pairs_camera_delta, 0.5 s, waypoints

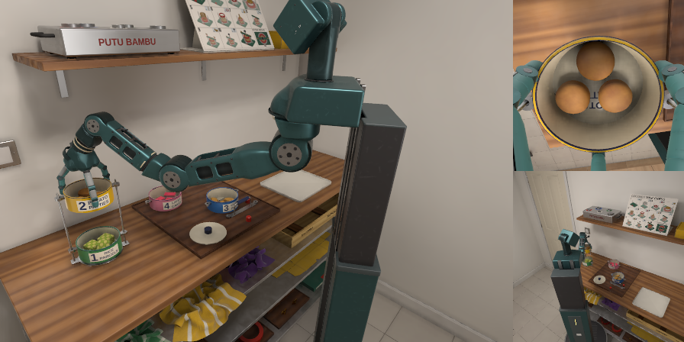R -540 62 1027, -9 86 51, 99 1 16, 134, tips 0 -75 154, 65 37 153, -66 38 153. Base. Camera 760, 4 -91 -42

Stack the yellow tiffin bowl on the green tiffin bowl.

position x=-3 y=+82 z=+38 rotation rx=+0.5 ry=+0.2 rz=+0.5 grip=-15 thumb thumb_x=+0 thumb_y=+36 thumb_z=+1 index index_x=-48 index_y=-28 index_z=-4 middle middle_x=+50 middle_y=-28 middle_z=-3 | base forward=+0 left=+0 turn_left=+0.0
